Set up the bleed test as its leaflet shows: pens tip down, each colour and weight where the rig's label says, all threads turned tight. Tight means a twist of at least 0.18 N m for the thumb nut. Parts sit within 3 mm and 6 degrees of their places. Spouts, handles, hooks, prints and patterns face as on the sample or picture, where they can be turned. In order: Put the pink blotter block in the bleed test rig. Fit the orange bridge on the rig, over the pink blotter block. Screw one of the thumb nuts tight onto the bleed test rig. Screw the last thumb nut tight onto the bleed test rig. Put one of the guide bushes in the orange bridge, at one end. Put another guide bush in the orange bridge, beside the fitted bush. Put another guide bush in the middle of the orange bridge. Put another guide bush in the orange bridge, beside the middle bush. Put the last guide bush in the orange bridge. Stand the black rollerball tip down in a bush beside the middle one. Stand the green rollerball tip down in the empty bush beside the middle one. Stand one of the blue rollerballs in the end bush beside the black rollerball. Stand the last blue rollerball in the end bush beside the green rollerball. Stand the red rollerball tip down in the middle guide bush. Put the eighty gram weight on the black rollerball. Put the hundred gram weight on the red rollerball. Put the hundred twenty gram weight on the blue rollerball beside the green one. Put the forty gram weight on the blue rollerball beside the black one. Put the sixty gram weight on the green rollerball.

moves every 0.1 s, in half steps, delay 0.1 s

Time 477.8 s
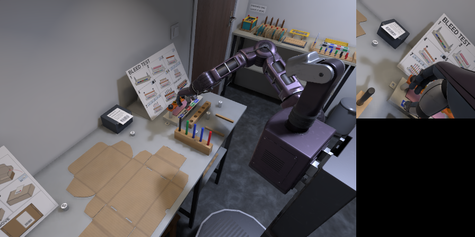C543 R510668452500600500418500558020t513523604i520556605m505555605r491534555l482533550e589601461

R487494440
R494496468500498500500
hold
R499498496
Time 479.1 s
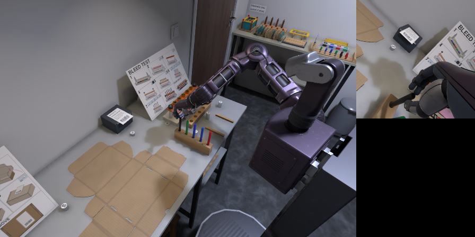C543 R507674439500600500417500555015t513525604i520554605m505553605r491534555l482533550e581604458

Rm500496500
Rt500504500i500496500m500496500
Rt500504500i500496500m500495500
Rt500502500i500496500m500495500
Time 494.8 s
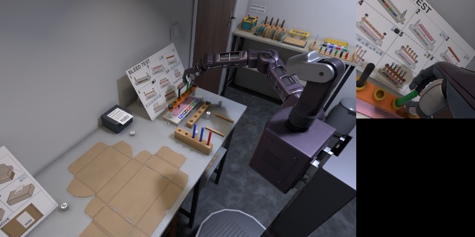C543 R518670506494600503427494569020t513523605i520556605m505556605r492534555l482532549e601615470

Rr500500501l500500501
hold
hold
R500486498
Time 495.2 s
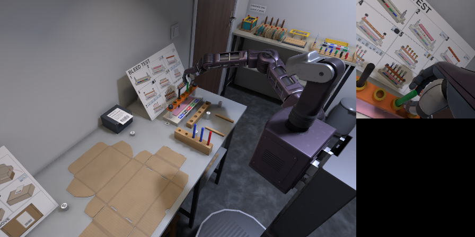C543 R518670506494600503427494569020t513523605i520556605m505556605r492534556l482532550e601615470

R501472496
R500456492
R499450484
R502464460
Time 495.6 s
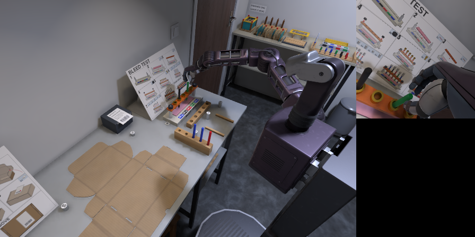C543 R518665505494600503428494569020t513523605i520556605m505556605r492534556l482533550e602613469

R505486434498500498500
R506502407
R506506393498500498500e510470492
R507506387
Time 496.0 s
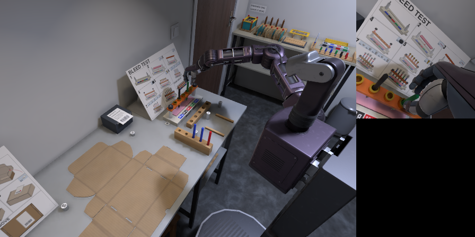C543 R519661494495600502427495569020t513523605i520556605m505556605r492534556l482533550e605608469

R508508385499500496500
R507508387
R506510385
R506508385498500498500
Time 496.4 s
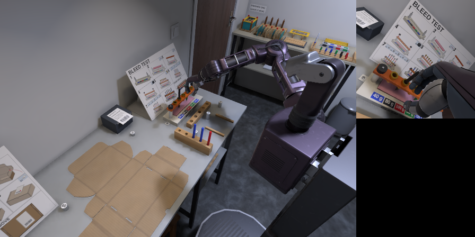C543 R520663471497600502427496569020t513523605i520556605m505556605r492534556l482533550e604603467

R506508385499500496500
R507508387
R507508389498500498500e448476472
R506508395496500497500e445462459
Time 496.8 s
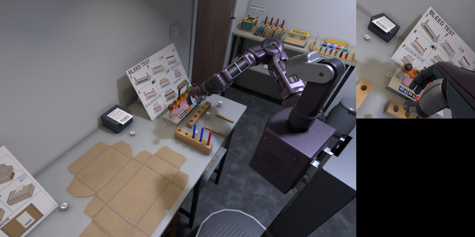C543 R522665449498600502427497569020t513523605i520556605m505556605r492534556l482533550e596600463

R506508405e445450449
R505504432498500498500e460458456
R504502456e473472468
R502502480
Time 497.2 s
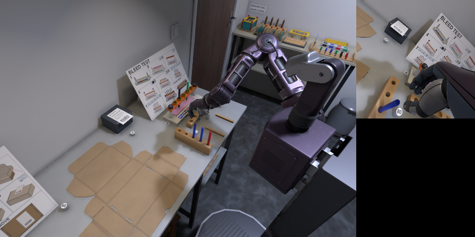C543 R523666430499600501428499569020t513523605i520556605m505556605r492534556l482533550e586591455

R500500492
hold
hold
R498508498
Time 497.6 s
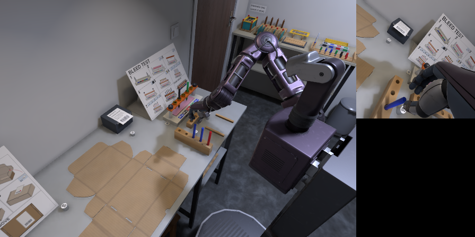C543 R524666428500600500428500569020t513523605i520556605m505556605r492534556l482533550e584590453

R498520498
R498534498
R498542498t500506500i500495500m500495500
R500538498
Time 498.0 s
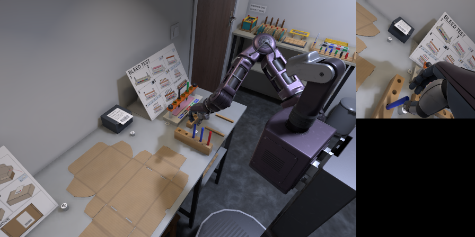C543 R523670428500600500428500569020t513523605i520556605m505556605r492534556l482533550e583592453

R500528498i500495500m500495500
R500514498t499505500i500495500m500495500
Rt499505500i500495500m500495500
Rt500505500i500495500m500495500
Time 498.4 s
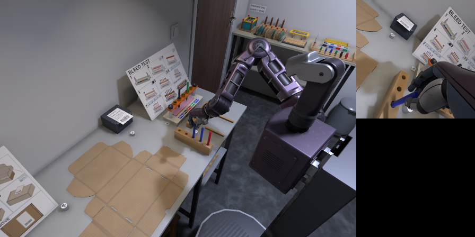C543 R523676428500600500427500569008t513529605i520550605m505550605r492534556l482533550e580597454

Rt500500499i500495500m500500499
Rt500500499i500494500
Rt500508498i500498499m500496498r500500499
Rt501510498i499500499r500500498l501500498
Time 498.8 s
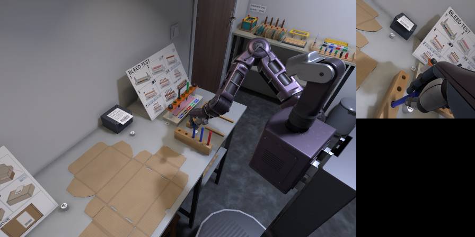C543 R523676428500600500428500569005t513529605i520545606m505549605r492534556l482533550e580596454

Rt501509498i499500498r500500497
Rt501507498
Rr500500498l500500498
hold
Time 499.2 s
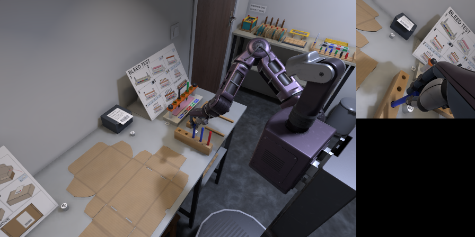C543 R523676428500600500428500569003t513532605i520546606m505549606r492534553l483533548e580597454

hold
Ri499497500m500496499r500501499l500501499
R500502498
hold
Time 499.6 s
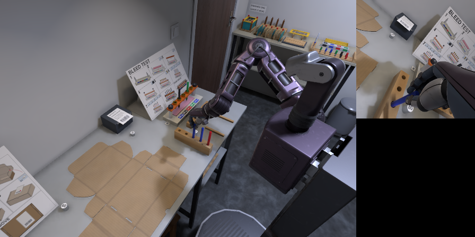C543 R523676428500600500428500569003t513532605i520547605m505549606r492534552l482533547e580597454

hold
hold
R500488498t499508498i500498499r499500499
R500470498m500496498l500500499
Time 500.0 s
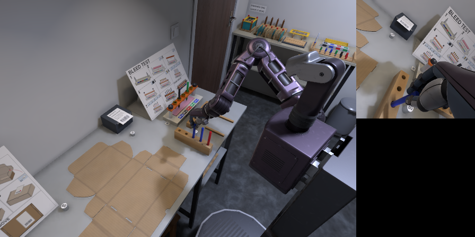C543 R523676428500600500428500569003t513531605i520546606m505548606r492534551l482534546e580597454

R498440498t499507498
R498416498e536444484
R497404504t500506498e544442482
R495406513
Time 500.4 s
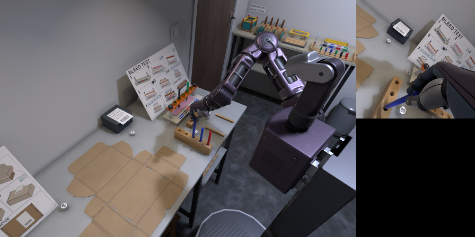C543 R523663428500600500428500569003t513532605i520546605m506549606r491534550l482534545e585590453

R484432542500496498500l500500501
R474460574
R465482597500494500500
R464488605500494500500
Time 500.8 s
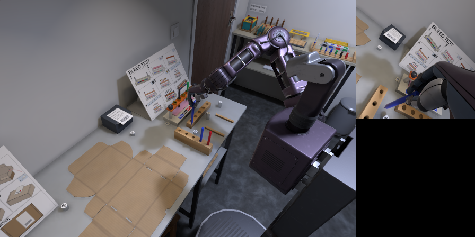C543 R520651439501600500426500568003t513531605i520546605m506549606r491534551l482534546e593585453

R463490609500494500500e512528525
R463490607500494500500t499507498l501500500
R465490599502494500500t500508498l501500499
R469492590502496500500r500501499
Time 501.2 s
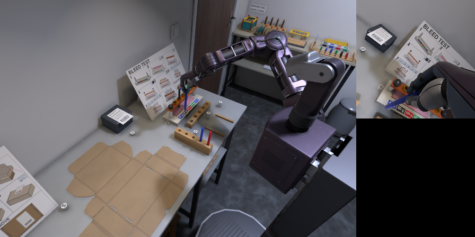C543 R512649461501600499423501564003t513532605i520546605m506549606r491534551l482534546e596591459

R475494566502496500500
R484496540
R493496517
hold
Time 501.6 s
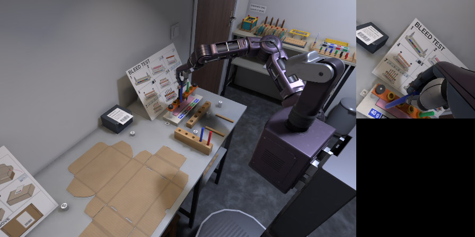C543 R508648474501600500422501562003t513532605i520546606m506549606r491535550l482534545e594596461

hold
hold
R489500504502500500500
R476502510
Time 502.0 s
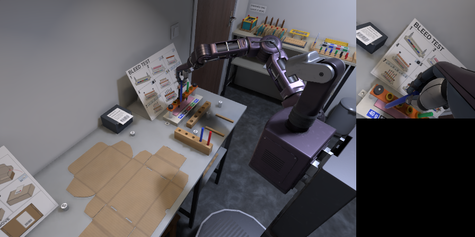C543 R508647474501600500422501562003t513532605i520546606m506549606r491535550l482534545e594596461

R462506517502500500500
R459514523504500501500
R470528517
R489540506
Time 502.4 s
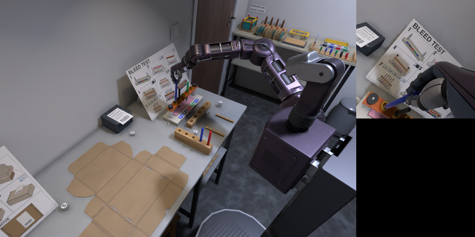C543 R501650479501600502422499562003t513532605i520546606m506549606r491535550l482534545e587600460

R498552498
R503558496
R501566496498500502500
R500564498e495526507
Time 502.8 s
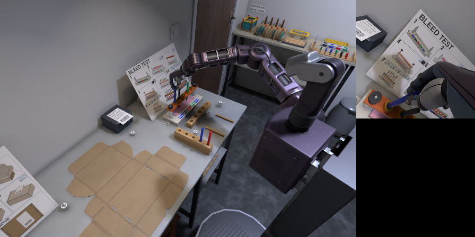C543 R500661479500600502422499562003t513532605i520546606m506549606r491535550l482534545e585604461

R500550498
R501530496500500500500t500505498m500496499
R501512496t500502500i500499500m500499500
R501504496t500499500i500501500m500501500
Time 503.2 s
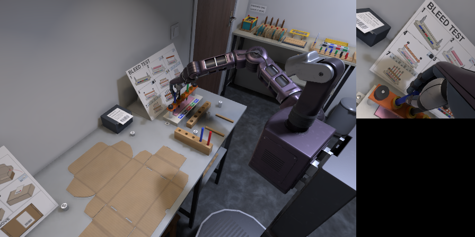C543 R500670479500600501422499562003t513532605i520546606m506549606r491535550l482534545e585609462

Rt500497500i500503500m500503500
Rt500495500i500506500m500505500
Rt500490499i500511500m500510499r500499502l500500501
Rt500493499i500508500m500505499r500498503l500500502
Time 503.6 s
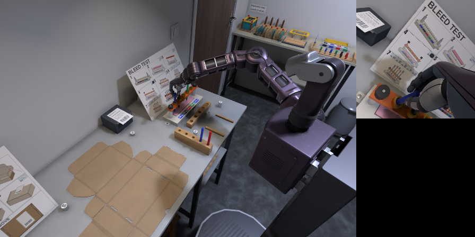C543 R500670479500600501422499562011t513528605i520550606m506553606r491535550l482534545e585609462

Rt500496499i500504499m500502499l500500503
Rm500498500r500499503
Ri500499500
Rl500500501
Rr500501501l500500501
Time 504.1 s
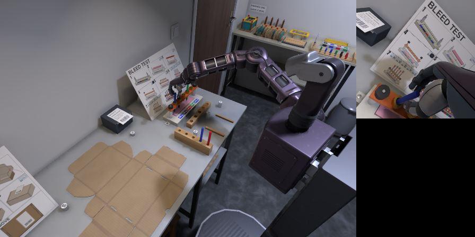C543 R500670479500600501422499562020t513522604i520556605m506556605r491533554l482534548e585609462

Rt500501500
Rr500501501
Rr500500501
hold
R498492498
R498482498
R501466494
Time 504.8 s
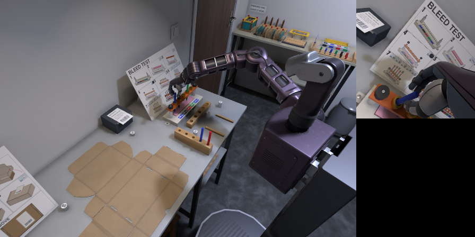C543 R500669479500600501422499562019t513523604i520555605m506556605r492534555l482534549e585609462

R504452491
R510454478500502500500
R523476455500506500500
R536496431500510500500
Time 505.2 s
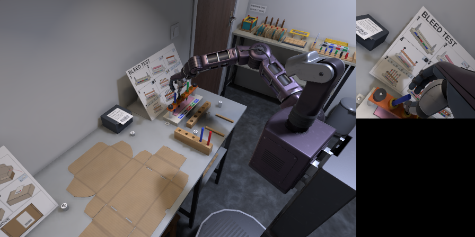C543 R502661477500600501422499563019t513523604i520555605m506556605r492534555l482534549e586605462

R547506413500512500500
R551508404498512500500e516462489
R552508400498512498500
R554510400500512498500
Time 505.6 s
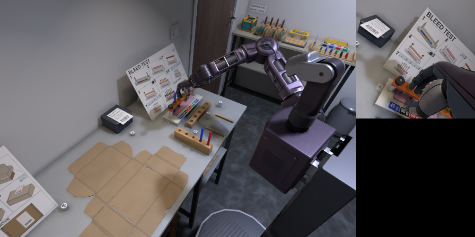C543 R511663460499600500428499569019t513523604i520555605m506556605r492534555l482534549e591598461

R552510400500512498500
R551510402498512500500
R552508400498512500500e476464465
R551508404498512498500e467454451
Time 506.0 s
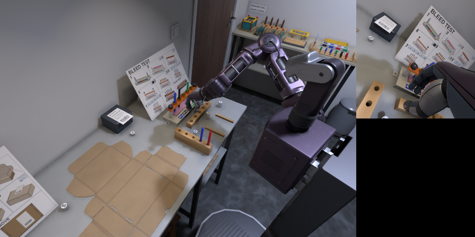C543 R522665441499600500434499575019t513523604i520555605m506556605r492534555l482534549e590592457

R546508411500512498500e463462450
R536508428500510498500e467476461
R526506452e477482469
R514504472498504498500e486484477
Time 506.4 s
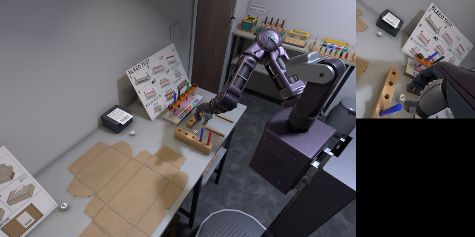C543 R531666424499600501440499580019t513523604i520555605m506556605r492534555l482534549e584585448

hold
R501500496
hold
hold
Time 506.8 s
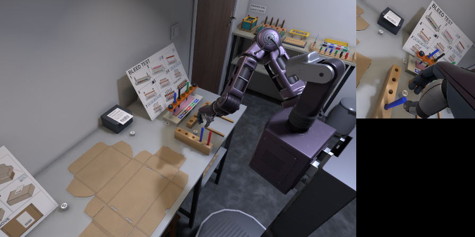C543 R532666422500600500441500581019t513523604i520555605m506556605r492534555l482534549e582583445

R498508498
R499520496
R499534496
R498542498t500504500i500495500m500495500l501499501
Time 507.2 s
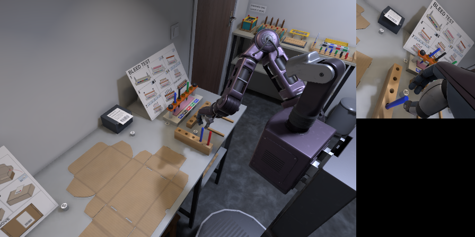C543 R532669422500600500441500581019t513523604i520555605m506556605r492534555l482534549e581584446

R498538498
R500528498t499504500i500495500m500495500
R500514498t499504500i500494500m500494500
Rt500504500i500495500m500495500
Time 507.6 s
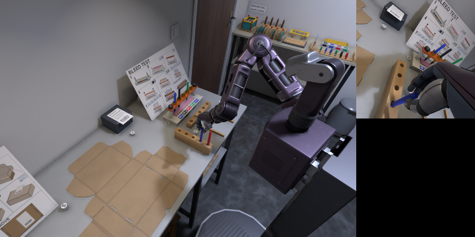C543 R532676422500600500441500581010t513527604i520550605m506550605r492534556l482533550e576589446

Rt500504500i499494500m500494500
Rt500499500i499494500
Rt501504499i499497499m499498499r500500499l500500499
Rt501508497i499498498m499498498r500500497l500500498
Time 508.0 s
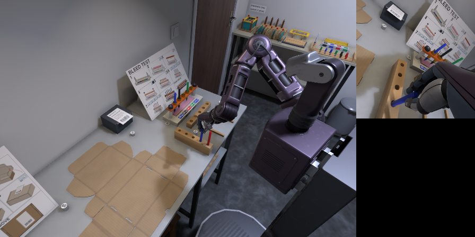C543 R532676422500600500441500580005t512527605i520545606m506545606r492534556l482533550e576590447

Rt501510497i499498498m499497498
Rt501508498m500497499l500500498
Rt500506499i499495499r500500498l500500498
Rm500498499r500501498
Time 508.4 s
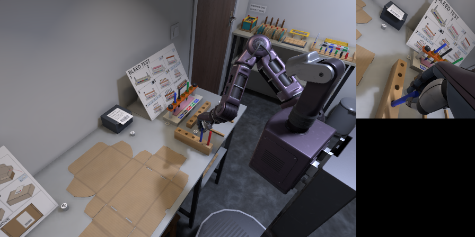C543 R532676422500600500441500580003t512530604i520546606m505545605r492533553l482533548e576590447

Rl500501499
R498492498
R498482498
R500458498
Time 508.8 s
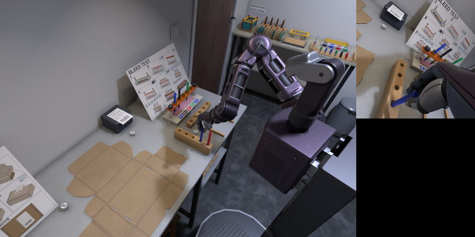C543 R532675422500600500441500581003t512530605i520546606m505546605r492534551l482534546e576590447

R500432498
R500410500t501507498e555442488
R499404504r500500499l500500499e561444487
R499416524500498500500e567452490
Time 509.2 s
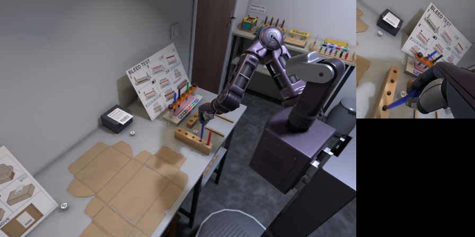C543 R532661423500600500441500581003t512530605i520546606m505546605r492534551l482534546e583582445

R500442555m500497499e568468505
R500466586500498500500e566494525
R498480604500498500500e564524549
R497486609500496500500i499495498e559538554
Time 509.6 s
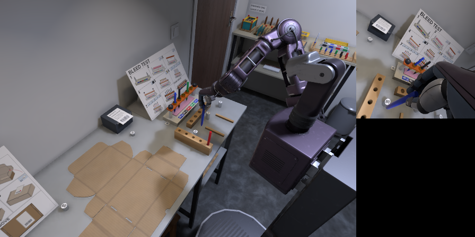C543 R532650435500600500440500580003t512530605i520546606m505546606r492534550l482534545e597575446

R499486612r500501499
R499486610502496500500
R498486607
R498486607502496500500
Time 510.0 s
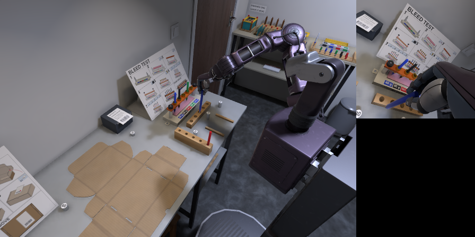C543 R531647458500600499437500578003t512530605i520545606m505545606r492535550l482534545e608583456

R497486609
R499486610500496500500
R498486607e505524515
R498484607502496500500
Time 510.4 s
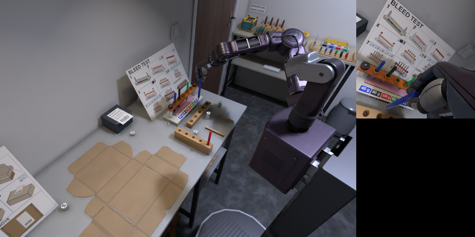C543 R531645481500600499436501577003t512530605i520545606m505545606r492535550l482534545e613589461

R498484607
R499492600502498498500
R500506586502498498500
R499518559502498500500
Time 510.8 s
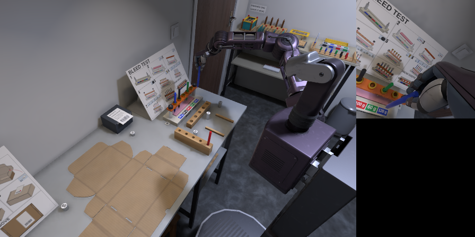C543 R531643503501600499434501576003t512530605i520545606m505545606r492535550l482534545e611595464

R499524528
R499520506
hold
R499502496
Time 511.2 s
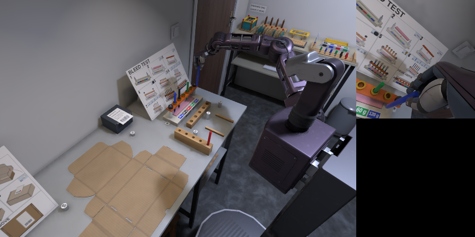C543 R531647509501600500434501575003t512530605i520545606m505545606r492535550l482534545e609600466

hold
hold
R489498504
R477500512
R463506521502500498500
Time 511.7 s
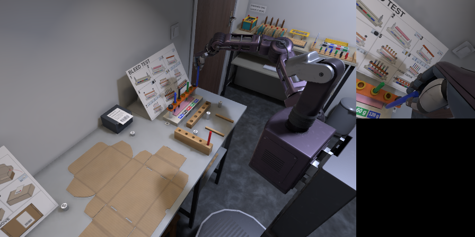C543 R530647510501600500434500575003t512530605i520545606m505545606r492535550l482534545e608600466

R458514527
R470526519
R487538506
R500550498500500500500
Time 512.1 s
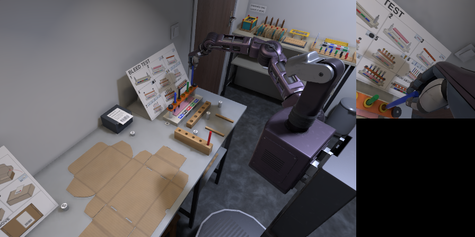C543 R523651514502600500434501575003t512530605i520545606m505545606r492535550l482534545e599605466

R503560496
R500566498498500502500
R498564498e499524506
R500552498
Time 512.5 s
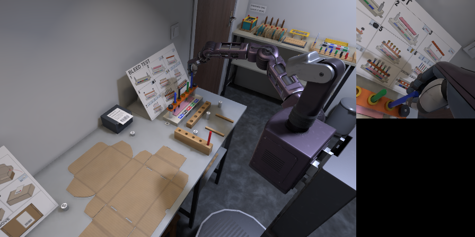C543 R523662515501600500434501575003t512530605i520545606m505545606r492535550l482534545e598610468

R501530496t501506499i499496499m500498500
R501514496t500502500i500499500m500499500
Rt500499500i500501500m500501500
Rt500497500i500503500m500503500
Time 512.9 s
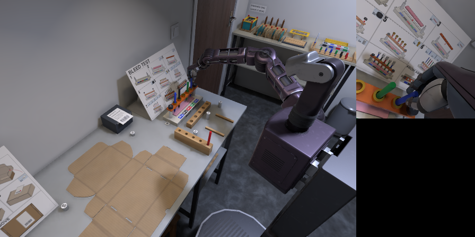C543 R523670515501600499434501575004t512529605i521546606m505546606r492535550l482534545e598612468

Rt500495499i501507500m500505499
Rt501492499i499510499m500511499r500499502l500500501
Rt501496499i499508499m500508499r500498503l501499502
Rt501498500i499504499m500505500l501499503
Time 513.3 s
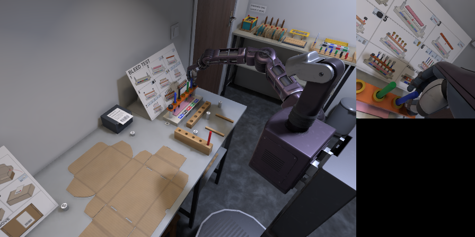C543 R523670515501600499434501575014t512525604i521552606m505551605r492535550l482534546e598613468

Ri500501500r500499503
hold
Rl500500502
Rr500500501
Rr500500501
hold
R501492496r500501501
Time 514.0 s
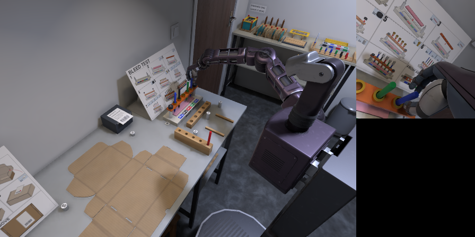C543 R523670515501600499434501575021t513523604i520556605m505556605r492533555l482533550e598612468

R501478496
R500458490
R502438478500502500500
R507442451500504500500
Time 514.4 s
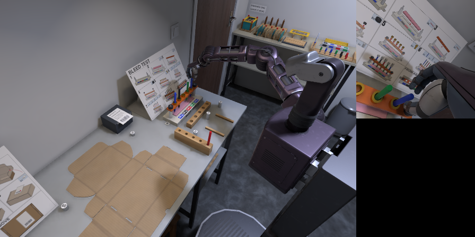C543 R523665514501600499434501575021t513523604i520556605m505556605r492534555l482533550e599611468

R514466417500508500500
R520492394500510500500e538462495
R520504384500512500500e534470494
R518510383500512500500
